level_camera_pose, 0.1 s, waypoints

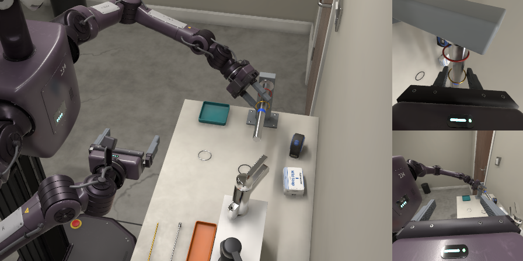R -161 864 812, 22 21 95, 98 -2 -22, 110. L 202 1131 1214, 66 41 -63, 46 -88 -10, 45. Camera 1303, -1 72 69, 100 1 0
R460716453522521595598498478110 L550783554566541437546412490045

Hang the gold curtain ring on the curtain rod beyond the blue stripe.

L551783556566541437546412490039
